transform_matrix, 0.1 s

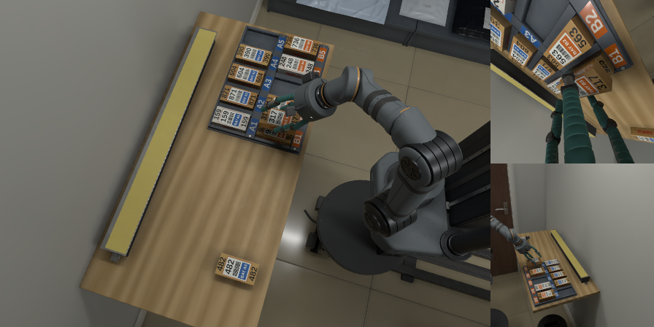R 479 -139 45, 56 -10 -82, -81 16 -57, 68. Camera 516 374 1028, 3 -34 -94, -99 -10 0
matrix: -0.192 -0.809 0.555 0.479 -0.981 0.161 -0.105 -0.139 -0.005 -0.565 -0.825 0.045; gripper: 0.068

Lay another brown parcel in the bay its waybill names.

matrix: -0.195 -0.810 0.553 0.471 -0.981 0.160 -0.111 -0.194 0.002 -0.564 -0.826 0.045; gripper: 0.066
